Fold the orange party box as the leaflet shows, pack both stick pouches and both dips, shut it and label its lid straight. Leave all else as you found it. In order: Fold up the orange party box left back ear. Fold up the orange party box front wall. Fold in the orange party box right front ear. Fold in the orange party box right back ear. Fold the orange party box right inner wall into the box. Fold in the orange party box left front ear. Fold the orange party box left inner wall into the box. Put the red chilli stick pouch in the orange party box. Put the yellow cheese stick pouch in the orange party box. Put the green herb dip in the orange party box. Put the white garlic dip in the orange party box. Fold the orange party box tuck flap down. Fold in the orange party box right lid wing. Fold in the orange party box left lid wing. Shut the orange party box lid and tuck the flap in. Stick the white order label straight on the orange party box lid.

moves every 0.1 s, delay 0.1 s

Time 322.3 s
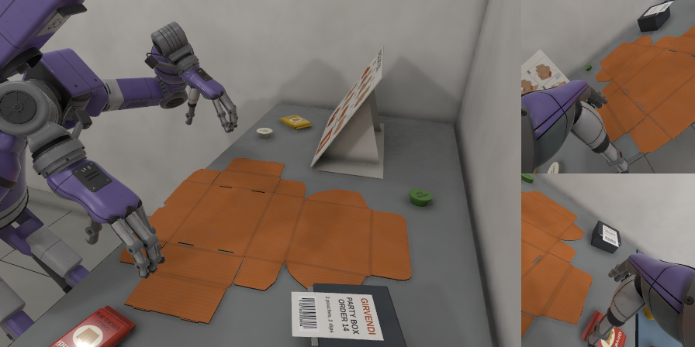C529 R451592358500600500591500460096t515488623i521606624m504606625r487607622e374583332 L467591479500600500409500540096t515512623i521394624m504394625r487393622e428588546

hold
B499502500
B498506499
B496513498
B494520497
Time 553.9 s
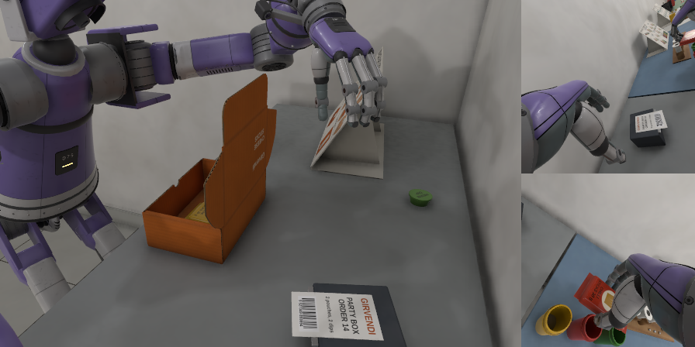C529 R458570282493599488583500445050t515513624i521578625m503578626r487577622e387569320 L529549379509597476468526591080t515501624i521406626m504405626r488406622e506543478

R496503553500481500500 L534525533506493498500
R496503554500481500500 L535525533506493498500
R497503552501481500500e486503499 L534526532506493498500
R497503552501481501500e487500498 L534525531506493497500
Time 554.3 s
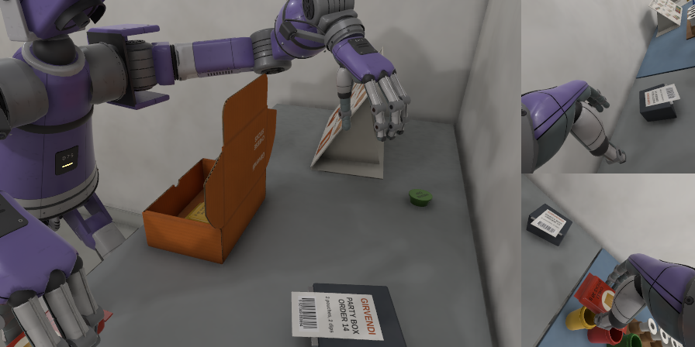C529 R457571304497599486595499469050t515513624i521578625m503578626r487577622e382574320 L543560393513598485460519589080t515501624i521406626m504405626r488406622e506547485

R496503553501481501500e489498498 L533524531506493497500e497504514
R496503554501481501500e492498499 L534524532506493497500e497503513
R496503553501481500500e497500500 L534524532506493497500
R497504553501481500500 L534526531506493498500
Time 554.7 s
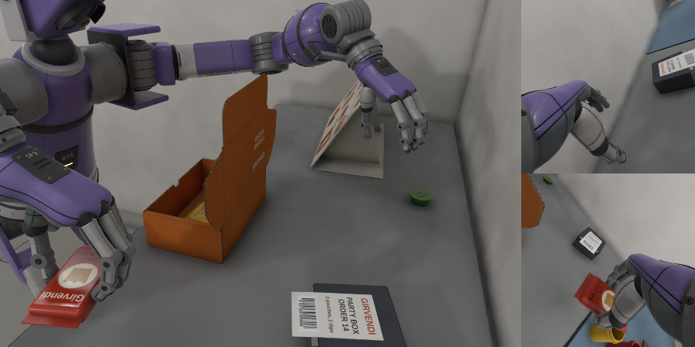C529 R455573329500599485600500500050t515513624i521578625m503578626r487577622e377574320 L560571409519598497450513586080t515501624i521406626m504405626r488406622e505550492

R497504552501481500500 L534526531506493498500
R497503553501480501500 L534525532506493497500
R498503552501481501500 L533525531506493497500
R499504552501481500500e515497502 L534525532507493497500
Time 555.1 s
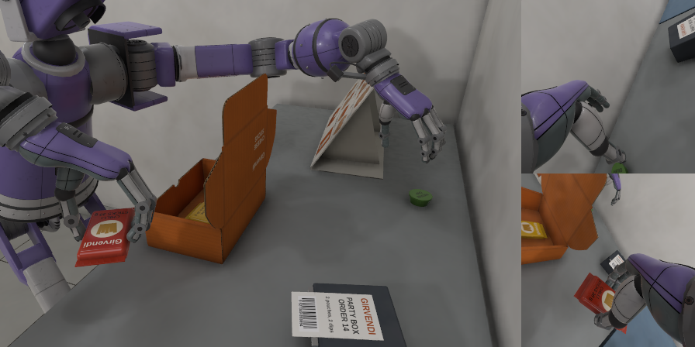C529 R454574351504599486596500527050t515513624i521578625m503578626r487577622e383576321 L574582422522597507442507581080t515501624i521406626m504405626r488406622e504554494

R502506551501481500500e517496502 L534525531507493497500
R505506550501481500500 L534524530506493497500
R510508550501480500500 L534526531506493497500e502504492
R513509549501481500500 L532527529505493497500e502505490
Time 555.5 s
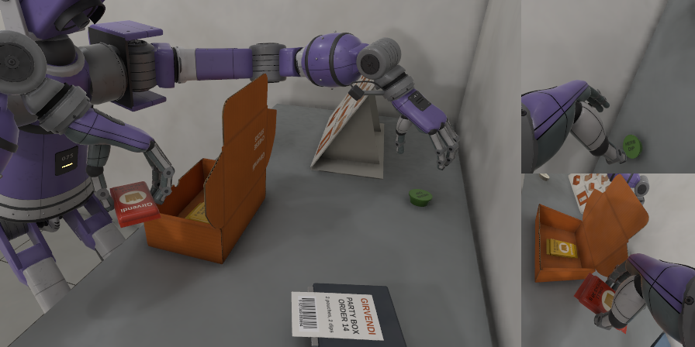C529 R455576370507599487587500550050t515513624i521578625m503578626r487577622e390575322 L587592434523596517435502576080t515501624i521406626m504405626r488406622e505556492

R516511548501481500500 L523529521504495498500e502508490
R518512547500481500500 L513533511e500512493
R519512546500481500500 L506534504501499499500e500513496
R519512546500481500500 L502531501e499511499
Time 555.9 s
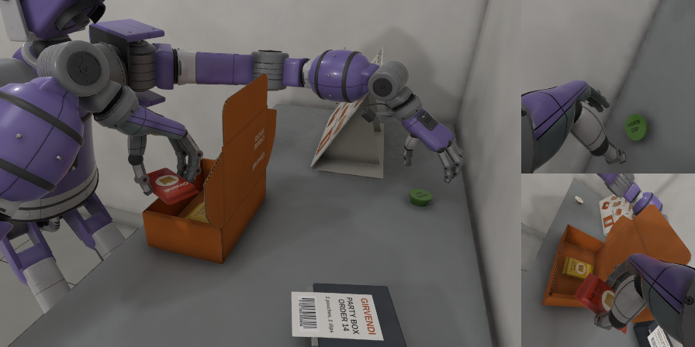C529 R462581390510599490569501572050t515513624i521578625m503578626r487577622e406579329 L596605443524594523431500572080t515501624i521406626m504405626r488406622e505559488

R518512547501481500500 L500520500e499508500
R518512546501482499500
R518515545501482499500
R517520540500484500500
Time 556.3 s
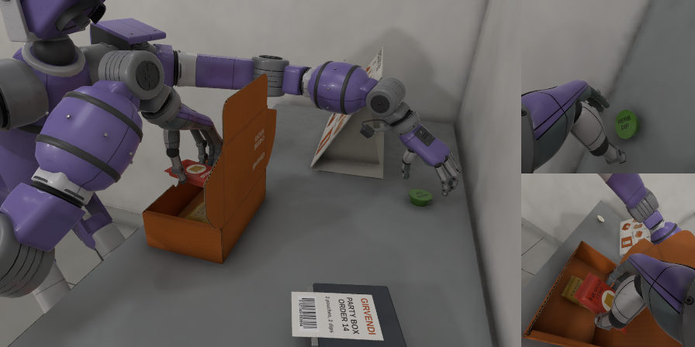C529 R470587410512599493547500588050t515513624i521578625m503578626r487577622e421581340 L596612443524594524430500572080t515501624i521406626m504405626r488406622e505562488

R512530530500488500500
R507539517501493499500
R502543506501497499500 L499500499
R500541501
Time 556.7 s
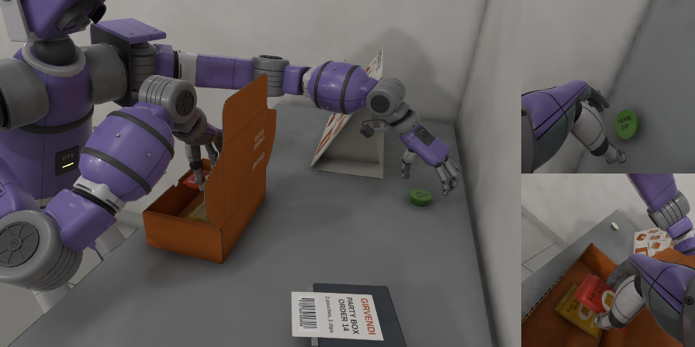C529 R475600421513599496533500595050t515513624i521578625m503578626r487577622e425587349 L596612443524594524430500572080t515501624i521406626m504405626r488406622e505562488

R500530500
R500519499
R500513499
R500511500
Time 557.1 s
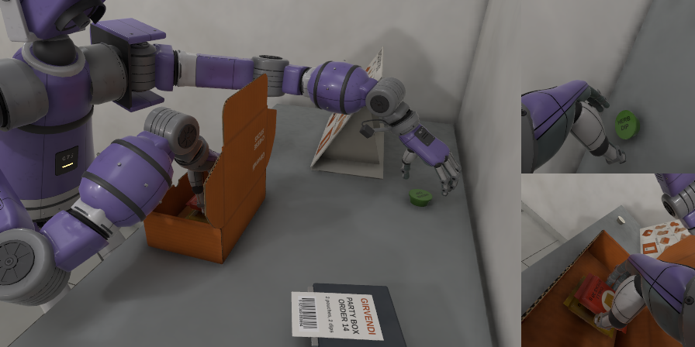C529 R475612421513599495533500595050t515513624i521578625m503578626r487577622e420595349 L596612443524594524430500572080t515501624i521406626m504405626r488406622e505562488

R500507500
hold
hold
hold
Rt500510499i500495500m500498500r500498500 L500508500t500495500i500504500m500504500r500505500
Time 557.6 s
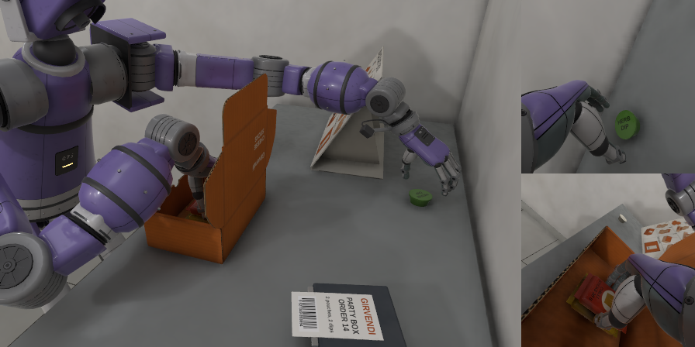C529 R475615421513599496533500595050t515513624i521578625m503578626r487577622e419596349 L596612443524594524430500572080t515501624i521406626m504405626r488406622e505562488

Rt499500500i500499500m500499500r500499500 L500516500
Rt500499500i500501500m500501500r500501500 L500521500i500504500m500504500
R500498500t500499500i500501500m500502500r500502500 L500519500t500496500i500504500m500505500r500505500
R500490500t500499500i500502500m500503500r500503500 L500512500t500496500i500504500m500505500r500505500
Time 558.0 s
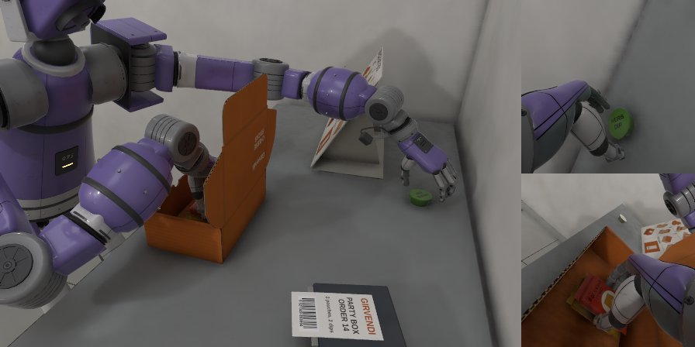C529 R475615421513599496533500595054t515510624i521579625m503579626r487578622e419596349 L596618443524594524430500572072t515496624i521410626m504409626r488411622e505566487

R500479500t500499500i500503500m500503500r500503500 Lt500496500i500504500m500505500r500505500
R500465500t500494500i500509500m500509500r500509500 Lt499496500i500504500m500505500r500505500
R499456498500501500500t500487499i500516499m500513499r500514500 Lt499496500i500505500m500505500r499505500
R494458487501504500500t500489500i500512500 Lt500496500i500505500m500505500r499505500
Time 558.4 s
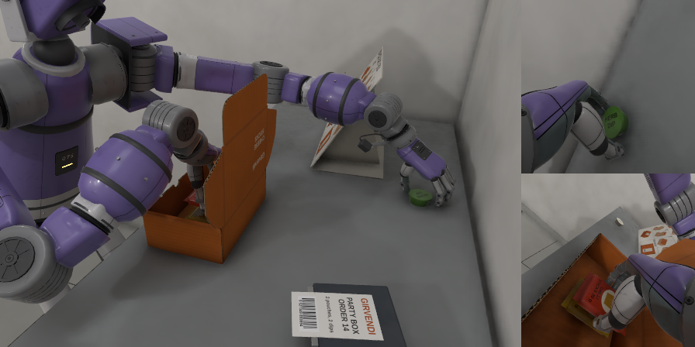C529 R475606421513599496533500594061t515508624i521583625m503583626r487583622e422592349 L596620443524594524430500572063t515492624i521414625m504415626r488416622e505566487

R489464473503508500500t500495500i500506500 Lt500496500i500505500m500505500r500505500
R483477461505512501500m501502500 Lt500496500i500505500m500506500r500505500
R480488455505514501500i500499500 L500500500t500496500i500505500m500506500r500505500
R478493452505515501500 Lt500496500i500505500m500506500r500505500
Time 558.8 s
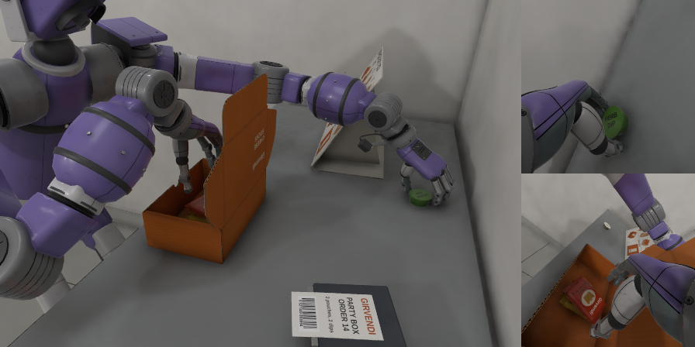C529 R471591411513599498543496590082t515498624i521595625m504594625r487594622e419586342 L596620443524594524430500572052t515488624i521420626m504421626r487422622e505566487

R478493451505515500500 Lt500496500i500505500m500506500r500505500
R479493453505515500500 Lt500496500i500505500m500506500r500505500
R479494453505515501500 Lt500495500i500505500m500506500r500505500
R479494453505514501500 Lt500495500i500502500m500506500r500505500
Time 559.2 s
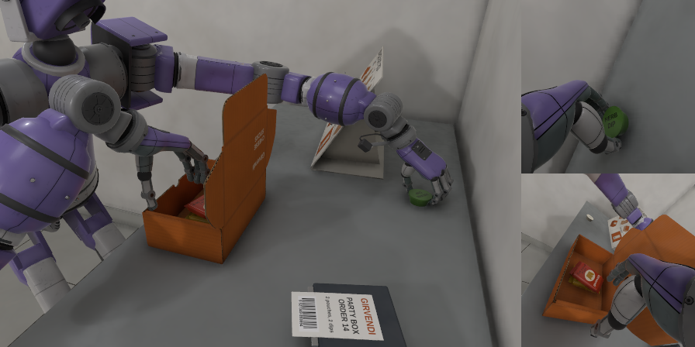C529 R461588391514599503562489578081t515499624i521594625m504594625r487594622e399588330 L596620443524594524430500572041t515483624i521426626m504429626r487428622e505566487

R479494453505514501500 Lt500501500i500500499m500506500r500505500
R478493451505515501500 Lt500501500m500506500r500505500
R479493455505515501500 Lm500506500r500505500
R487496473503509500500 Li500499501m500506500r500505500
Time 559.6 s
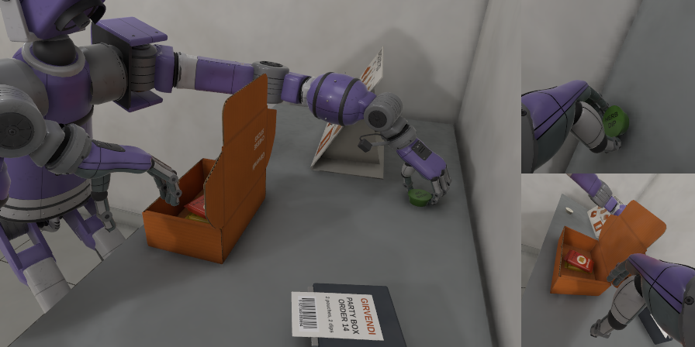C529 R452585371514599508577484562081t515499624i521594625m504594625r487594622e376586324 L596620443524594524430500572037t515483625i521427625m504436626r487434622e505566487

R496499490 Lm500506500r500505500
Lm500507499r500505500
Lm500507499r500505500
Lm500506500r500505500
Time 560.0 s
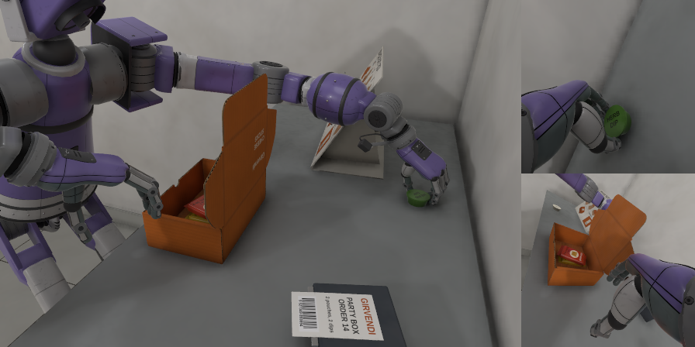C529 R449584364515598510582482555081t515499624i521594625m504594625r487594622e368584323 L596620443524594524430500572033t515483625i521426626m504444626r487441622e505566487

Lt501492499i500504499m500501499r500499500
Lt500494500m500502500r500502500
Lt500492500i500506500m500502500r500505500
Lt500494500i500504500r500505500
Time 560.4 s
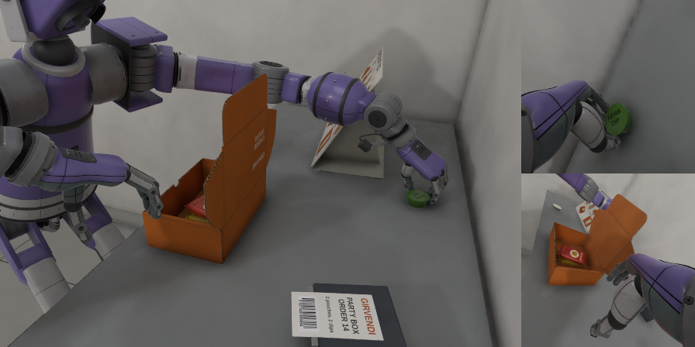C529 R449584364515598510582483555081t515499624i521594625m504594625r487594622e368584323 L596620443524594524430500572025t515478624i521429625m504447625r487443622e505566487

Lt500493500i500504500r500504500
Lt500493500i500506500
Lt500494500
Lt500494500i500505500
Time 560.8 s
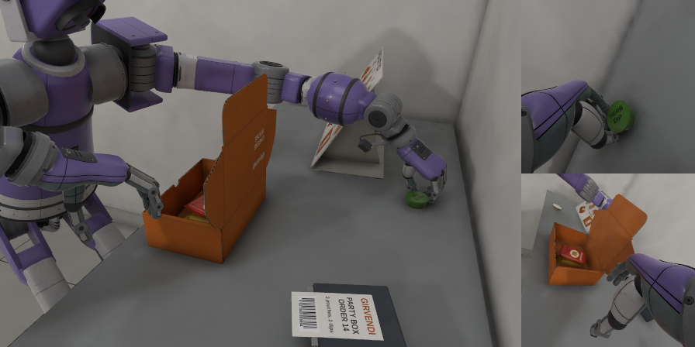C529 R449584364515598509582483555081t515499624i521594625m504594625r487594622e368584323 L596620443524594524430500572015t515471625i521433625m504450626r487449622e505566487

Lt500494500i500506500
Lt500494500i500506500
Lt500494500i500506500
Lt500494500i500506500
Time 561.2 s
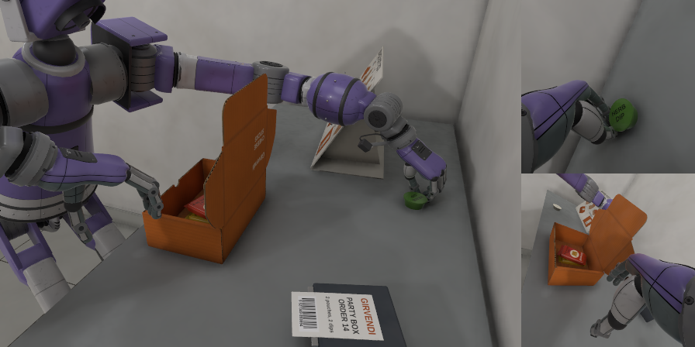C529 R449584364515598509582483555081t515499624i521594625m504594625r487594622e368584323 L596620443524594524430500572003t515464625i521441626m504450626r487449622e505566487

Lt500494500i500506500
Li500506500
Lt501492497i500505498m500502499
Lt501488495i499507497m500503498
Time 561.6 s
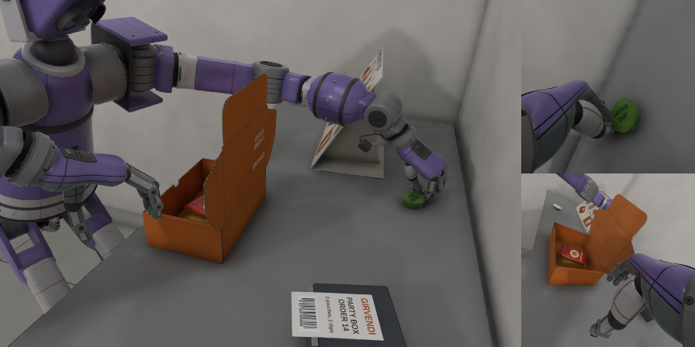C529 R449584364515598509582483555081t515499624i521594625m504594625r487594622e368584323 L596620443524594524430500572000t515459625i521446626m504450626r487449622e505566487

Lt501486495i499507497
Lt502480492i499512495m500505497
Li499512495
Lt502483493i499511495
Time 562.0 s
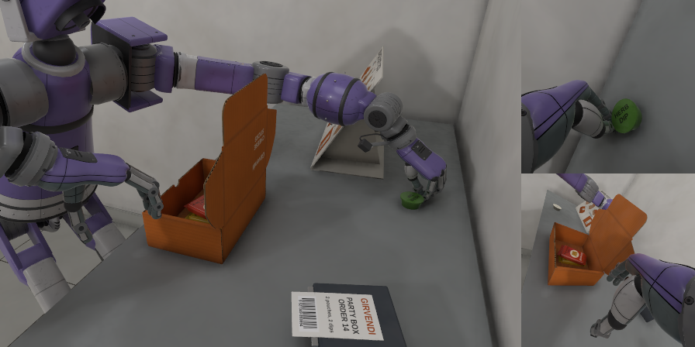C529 R449584364515598509582483555081t515499624i521594625m504594625r487594622e368584323 L596620443524594524430500572000t515455624i521447626m504450625r487449622e505566487

Lt502489495i499509496m501503498
Lt501497498i500504498m501501499
Lt500500499i500502499m501500500
Lm500501500
hold
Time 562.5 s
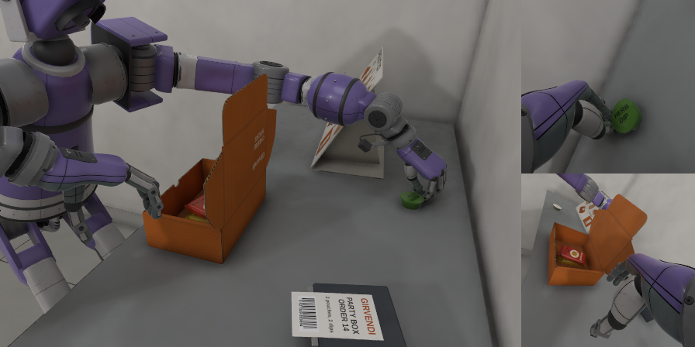C529 R449584364515598509582483555081t515499624i521594625m504594625r487594622e368584323 L596620443524594524430500572000t515457623i522447625m504450625r487449622e505566487

hold
L502495501t500502501i500498501m500497501r500496501
L503490502t499519503i501482503m500486502r500486502
L502486501t499538502i502466502m499467503r499466501
L499485499t500541500i499466500m500465500r500465500
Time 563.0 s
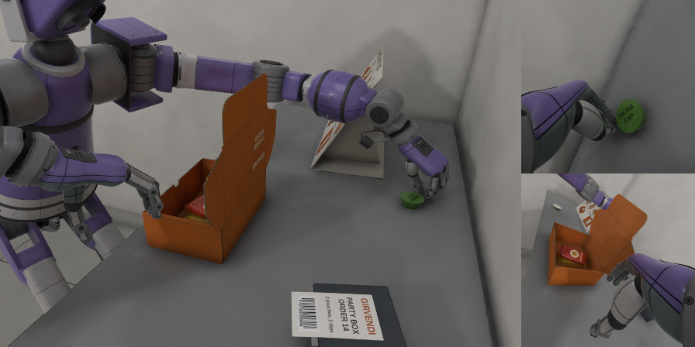C529 R449584364515598509582483555081t515499624i521594625m504594625r487594622e368584323 L596616443524594524430500572023t514472626i523431628m504437627r487435624e505565487

L497486498i498474497
L495487497i498488497m501483497r501487498
L493492496r501493498
L491497494
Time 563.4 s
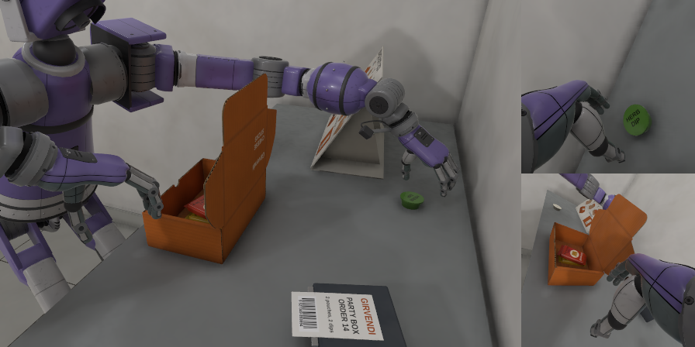C529 R449584364515598509582483555081t515499624i521594625m504594625r487594622e368584323 L595612442525594524430500572077t514500625i521406625m504409626r487409623e505563488

L490500493
L490500494r500499500
L491501494
L491501493
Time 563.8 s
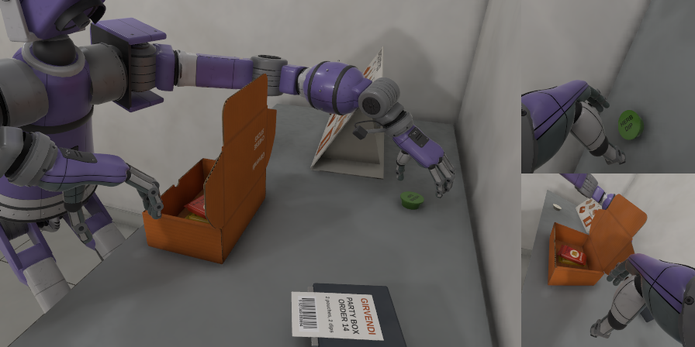C529 R449584364515598510582483555081t515499624i521594625m504594625r487594622e368584323 L590611439525594524430500572081t514501624i521406625m504405625r488405622e504563491

L491501493
L492500495
L495500497
L498500499
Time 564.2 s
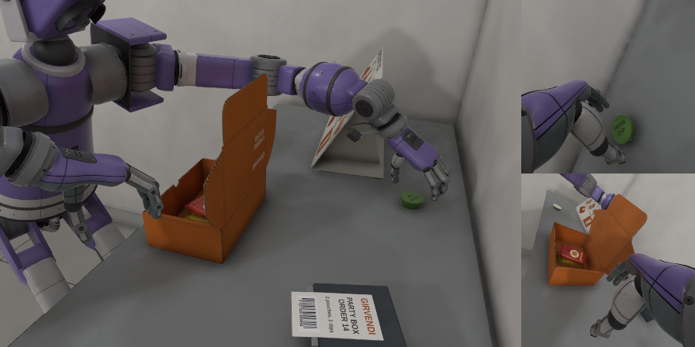C529 R449584364515598510582483555081t515499624i521594625m504594625r487594622e368584323 L587611437525594524430500572081t514501624i521406625m504405625r488405622e504563493

hold
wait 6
L500508500t501495500i500506500m500505500r500505500e500499500
L500517500
L501520501i500506500m500505500r500505500
